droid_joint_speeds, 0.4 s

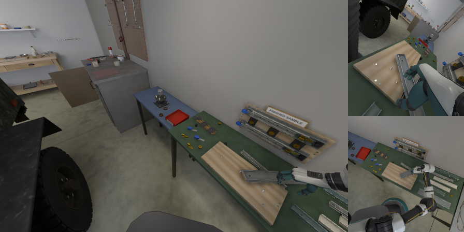R joints 8 60 80 97 -81 -70, 390 -480 89, -2 7 -100, 50 86 5, 61, tips 15 8 124, 24 85 126, 6 85 126, -10 40 66, -22 39 59. Torso joints 445. Base. Camera 74 11 698, 75 16 -64, 20 -98 0

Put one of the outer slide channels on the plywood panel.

[-0.09, -0.07, 0.23, -0.49, 0.59, 1.14, 0.36, 0.000, 0.000, 0.000, 0.000, 0.000, 0.000, 0.000, 0.000, 0.000, 0.000, 0.000, 0.000, 0.000, 0.000, 0.000, 0.000, 0.000, 0.000, 0.000]
